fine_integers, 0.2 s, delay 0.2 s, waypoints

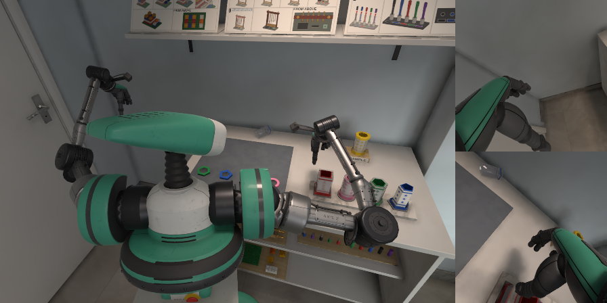R 425 -477 153, -2 -2 -100, 95 -31 -1, 70, tips 15 4 125, 24 89 125, 7 89 126, -10 40 66, -22 39 60. L 669 327 287, 0 0 -100, -100 0 0, 96, tips 15 12 123, 21 -106 124, 4 -106 125, -13 -107 122, -28 -104 102. Base. Camera -386 -145 784, 81 2 -59, -1 -100 -5
42540,-47725,15339,25426,18411,-386,6985,1497,438,12458,2377,8946,12529,657,8899,12551,-1010,4018,6594,-2174,3938,5953,66890,32744,28672,22180,-22227,-27,9600,1513,1202,12308,2106,-10569,12422,401,-10624,12529,-1250,-10687,12156,-2811,-10442,10219,0,0,0

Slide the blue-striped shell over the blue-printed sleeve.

47684,-45683,15267,23852,19237,-902,7136,1509,453,12455,2373,9037,12525,653,8854,12550,-1009,4003,6565,-2064,3873,5967,66892,32783,28655,22215,-22203,-8,9600,1513,1202,12308,2106,-10569,12422,400,-10624,12529,-1250,-10687,12156,-2811,-10442,10219,-4,-3,4
